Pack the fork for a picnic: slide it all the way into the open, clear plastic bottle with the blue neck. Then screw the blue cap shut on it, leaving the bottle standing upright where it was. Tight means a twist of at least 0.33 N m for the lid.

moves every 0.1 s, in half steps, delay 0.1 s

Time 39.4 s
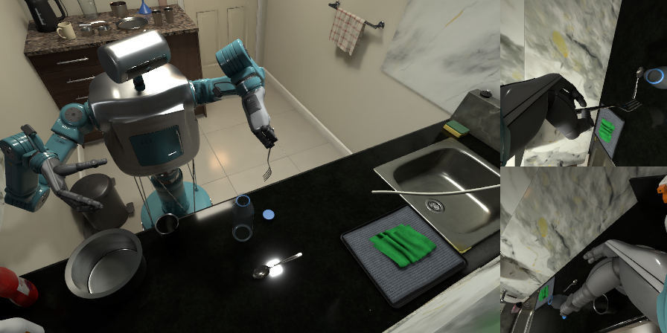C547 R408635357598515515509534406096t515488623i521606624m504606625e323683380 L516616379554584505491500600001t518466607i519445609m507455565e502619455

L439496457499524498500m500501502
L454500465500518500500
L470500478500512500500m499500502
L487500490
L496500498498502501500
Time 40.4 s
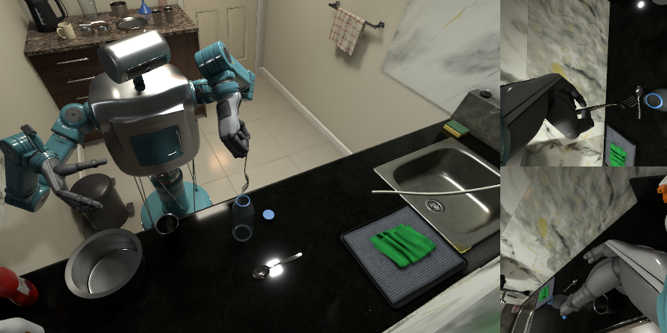C547 R408635357598515515509534406096t515488623i521606624m504606625e323683380 L502615369555583494512499599001t518466607i519445608m506456567e494618448

L510554500508500507500e524524504
L504552502
L498544501
L493540501
L488540502
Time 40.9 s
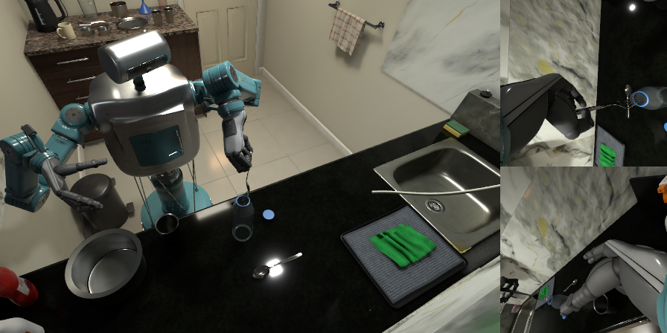C547 R408635357598515515509534406096t515488623i521606624m504606625e323683380 L503628369552585499512494599001t518466607i519445608m506456567e500624449

L488544502
L488544502501500502500
L492548499
L497552500
L503558500
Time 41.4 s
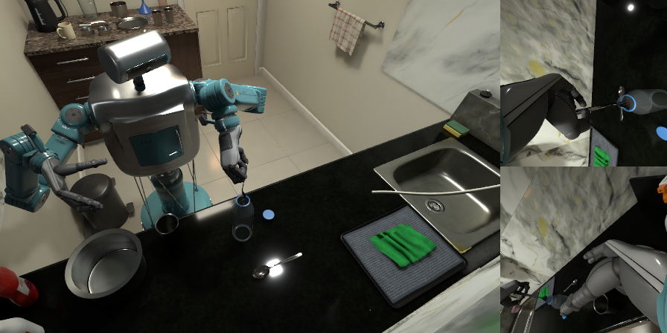C547 R408635357598515515509534406096t515488623i521606624m504606625e323683380 L501640369552586499512494599001t518466607i519445608m506456567e505632450

L504560499
L503558500
L500554500e516524510
L498550501
L498546501
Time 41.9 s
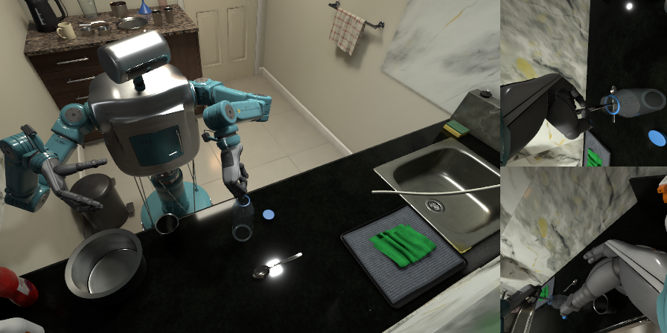C547 R408635357598515515509534406096t515488623i521606624m504606625e323683380 L501655369552586499512494599001t518466607i519445608m506456567e510640451

L497536500
L497524500
L498512501
L500504500
hold
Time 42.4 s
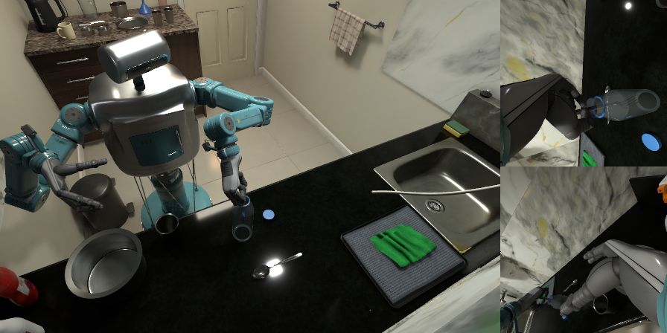C547 R408635357598515515509534406096t515488623i521606624m504606625e323683380 L501663369551586499512494599001t518466607i519445608m506456567e512644452

hold
R513508503498500501500
R529520505495500504500 L500496500t500499500i500501500
R553538509492500506500 L500498500t500501500i500499500
R571552512489500509500 Lt500502500i500498500
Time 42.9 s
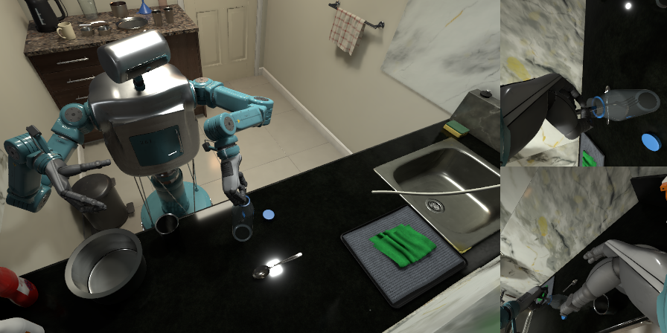C547 R411637357597517515509532406096t515488623i521606624m504606625e324683380 L501663369551586499512494599001t518466607i519445608m506456567e512644452

R584562515488500510500 L500502500t500503500i500497500
R591564517486500511500 Lt500507500i499491500m500500502
R593566517486500511500 Lt499507499i498489499
R592568516486500511500 L498498501t500504499i499492499m500500502
R592568516487498513500 L492488506t500501500m500500505
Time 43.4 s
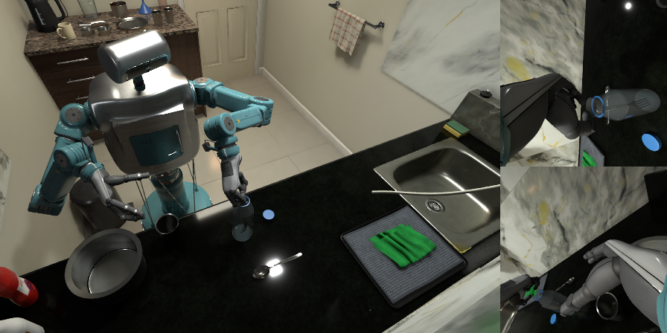C547 R432653361595527513507522403096t515488623i521606624m504606625e337690380 L501663369551586499512494599011t517473607i518436608m506456569e512644452

R592568516487500513500 L482476512
R592566516486500511500 L470462524500498500500
R593568517486500511500e563516514 L464452535498494504500
R592568516487500513500e563510514 L481452541496486511500m500500501
R591566517487500513500e563508518 L510464538494476521500
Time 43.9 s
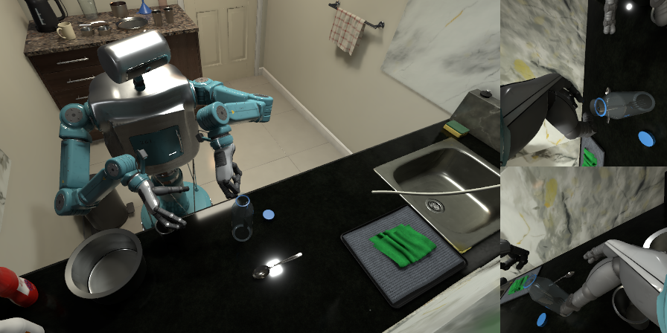C547 R457671365592539509506511401096t515488623i521606624m504606625e354696383 L495656374551586499510495599014t518474607i517433608m506456574e511641452

R588562516489498512500 L546486532493466529500
R580558513489498512500 L568514527491462533500
R560544508492500509500 L574548522490462532500
R538528505494500505500 L568572517490464529500
R518514503 L558590515493468523500e532552546
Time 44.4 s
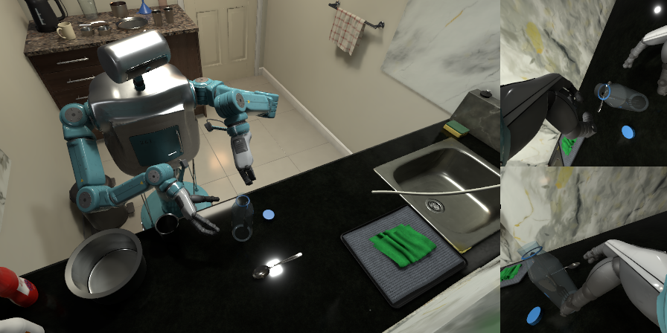C547 R478687368587549506506501400096t515488623i521606624m504606625e370697388 L505656382527596504481502598014t518474607i517433608m506456574e518644461

L550600514494472521500e529552549
L544606513494476518500e524554545
L540608511494478515500e517554540
L536604510496480514500e512548537
L532594510497484513500
